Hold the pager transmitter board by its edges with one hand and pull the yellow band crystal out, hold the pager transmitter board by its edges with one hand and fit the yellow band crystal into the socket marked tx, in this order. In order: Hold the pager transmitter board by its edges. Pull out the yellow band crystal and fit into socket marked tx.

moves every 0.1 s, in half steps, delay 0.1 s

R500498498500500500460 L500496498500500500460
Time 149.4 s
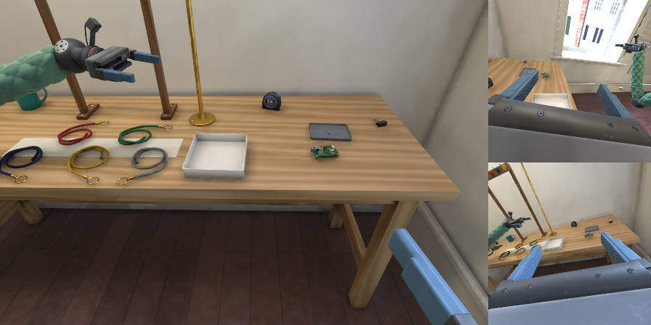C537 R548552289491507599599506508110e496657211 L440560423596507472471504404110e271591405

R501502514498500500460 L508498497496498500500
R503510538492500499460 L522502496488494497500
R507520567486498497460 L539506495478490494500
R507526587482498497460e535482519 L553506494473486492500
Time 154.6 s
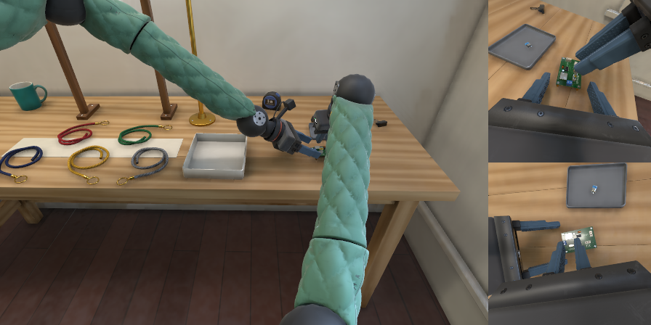C537 R557616425492587549599500515018e523614286 L553624426586550513514500401070e404517413

R498508504 L510514501
R498504504 L506508500
R498500502
hold
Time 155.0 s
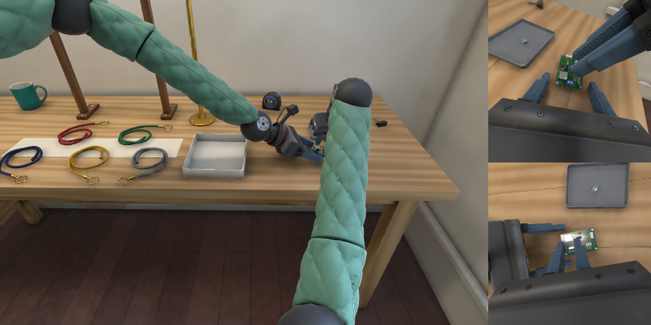C537 R557618426493587549599500515018e523615287 L555628426586550513514500401070e406522412

hold
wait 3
R496494498 L498494500
hold
hold
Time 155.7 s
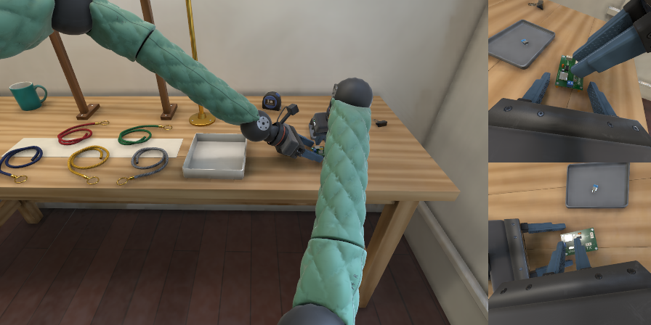C537 R557618426493587549599500515018e523615287 L555627426586550513515500401070e406522412

hold
R498506500e489502513 L496496498498500498460e506524498
R498516500 L496496498498500498460e504526500
R498520500 L496496498500500500460e504530502
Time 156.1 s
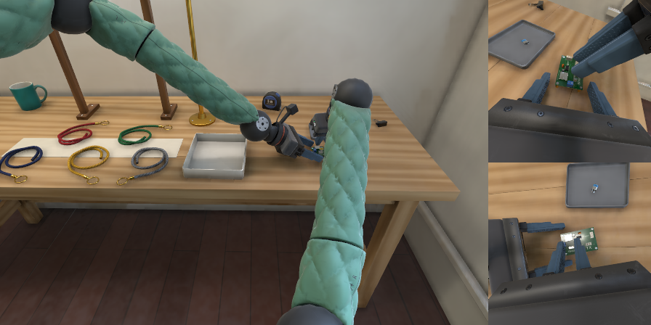C537 R557620426492587549599500515018e522616287 L555627426586549512515499401067e406521412

R500516500 L496496498500500500460e502528502
R498512500 L498496498500500500460e506528500
R496510500 L498496498500500500490e506524498
L498496500500500500490
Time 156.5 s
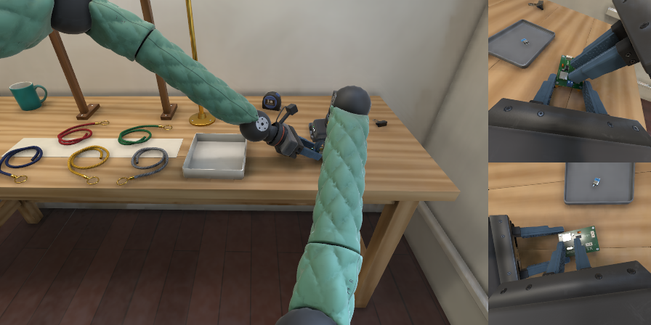C537 R557623426493587549599500515018e521617286 L555627426586550512515499401049e406521412

R498500500 L498496500500500500490
hold
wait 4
R498494498500500498482
R496494498
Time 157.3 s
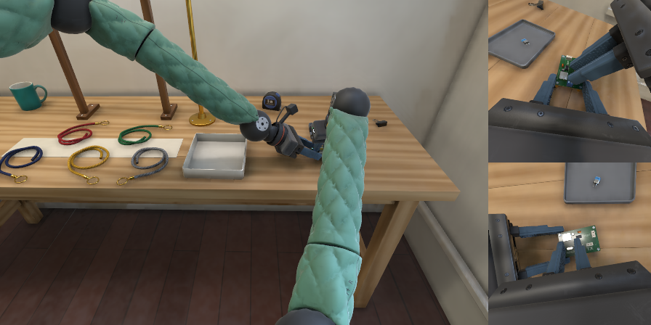C537 R557624426493587549599500515018e521617286 L555627426586550512515499401049e406521412

hold
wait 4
R498494500
R498490500
R498486500
